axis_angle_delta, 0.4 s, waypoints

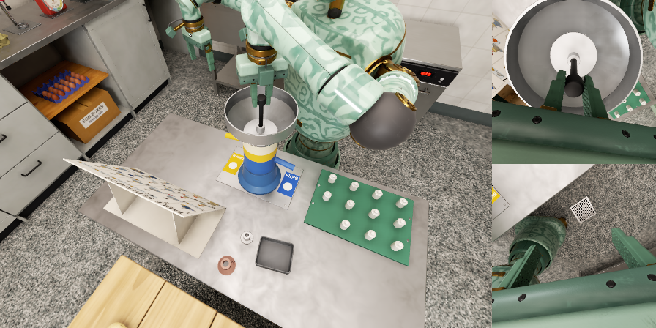R 418 -302 275, -1 0 -100, 26 -97 -1, 103. L 403 103 366, 0 0 -100, -95 30 0, 24. Base. Camera 656 502 758, -25 -51 -82, -87 49 -4

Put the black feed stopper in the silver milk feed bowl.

right position: 0.0 0.0 0.0; rotation: 0.99 0.15 -0.06 0.1
left position: 0.0 0.0 0.5; gripper: 4.6
base: 0.0 0.0 0.0
